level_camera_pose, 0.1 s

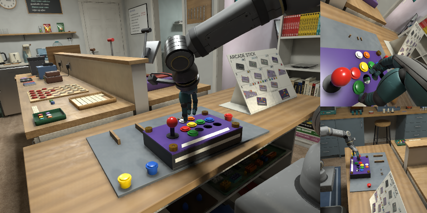R 72 223 577, -1 100 0, 42 0 91, 47, tips 13 10 104, 20 67 105, 6 73 106. Base. Camera 358, -2 31 95, 100 6 0
R518556394499600500542500591047t500500500i500500500m500500500 B500500500

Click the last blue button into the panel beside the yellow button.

R506552384500600500525500597044m500496500
